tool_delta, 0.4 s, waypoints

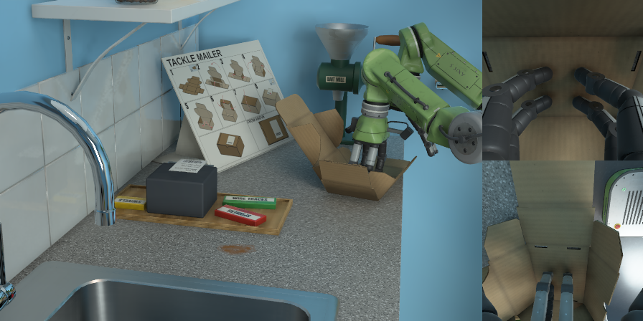R 365 466 1609, -17 98 -4, 88 14 -45, 126, tips 18 -101 127, 18 102 129, -18 101 129, -18 -102 129. L 292 513 1507, -6 100 3, -47 0 -88, 23, tips 19 20 147, 18 -19 147, -18 -20 146, -18 20 146. Base. Camera 532, 0 30 95, 100 -1 0

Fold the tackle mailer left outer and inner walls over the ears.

R494499527506495500500t500500500i500500500m500501499r500500500 L502502510500499500508t500500501i500494502m500500500r500500500 B500500500
